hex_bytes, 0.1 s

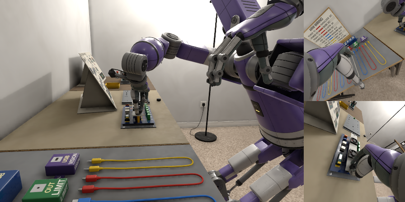R -53 248 768, 0 100 0, 17 0 99, 17, tips 16 30 124, 24 61 125, 6 62 125, -10 41 57. L 178 58 394, 0 100 0, 99 0 11, 96, tips 15 12 123, 21 -106 124, 4 -106 125, -13 -107 122. Base. Camera 317, 0 26 96, 100 -1 0

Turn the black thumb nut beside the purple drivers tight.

7FD8068057FF7FEA91F9D7F08037FC800800800800800800800800800800800800800800800000800800800800800800800800800800800800800800800
